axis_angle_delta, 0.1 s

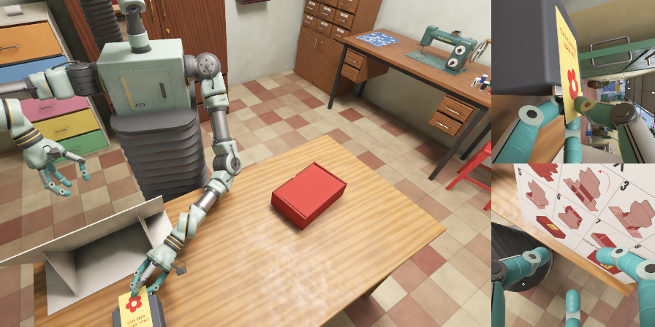R 401 -230 278, 25 32 -91, 41 -89 -21, 59, tips 0 -38 147, 32 19 147, -32 19 146. L 673 -78 75, 71 -67 -19, 33 8 94, 0, tips 0 8 146, 4 -2 145, -6 -4 146. Base. Camera 989 180 876, -69 13 -71, 19 98 1

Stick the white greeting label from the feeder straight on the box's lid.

right position: 0.1 0.0 0.0; rotation: -0.97 0.23 0.02 0.1; gripper: 5.9; thumb: 0.0 0.0 0.0; index: 0.0 0.0 0.0; middle: 0.0 0.0 0.0
left position: 0.2 0.1 0.0; rotation: 0.24 0.59 0.77 0.2; gripper: 3.1; thumb: 0.0 -2.4 -1.6; index: -2.9 1.6 -2.6; middle: 2.9 1.7 -2.6
base: 0.0 0.0 0.0
